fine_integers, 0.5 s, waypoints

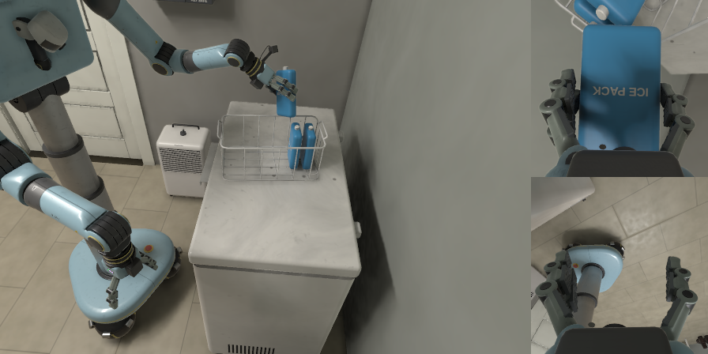R 514 -242 887, -1 0 -100, 0 -100 0, 104. L 593 490 1113, 63 42 -65, -76 49 -42, 96. Camera 974 -475 1682, -30 66 -68, 89 46 5
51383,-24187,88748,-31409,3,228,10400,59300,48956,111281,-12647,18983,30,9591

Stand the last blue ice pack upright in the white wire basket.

51369,-24180,88762,-31402,2,222,10400,59621,44831,109289,-8745,21001,1635,5691
